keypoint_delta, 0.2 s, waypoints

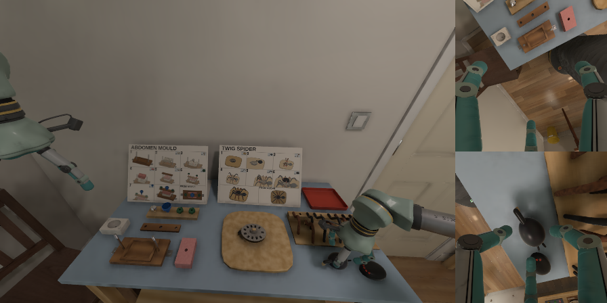R 389 562 273, 0 100 0, 79 0 61, 68, tips 0 -42 147, 36 21 147, -36 21 147. L -395 233 257, 0 100 0, 100 0 -1, 142, tips 0 82 147, 71 -41 147, -71 -41 147. Base. Camera 629, 0 50 87, 100 0 0

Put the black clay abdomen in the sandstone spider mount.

R501518499504501503496501498t500500500i500500500m500500500 L500500500
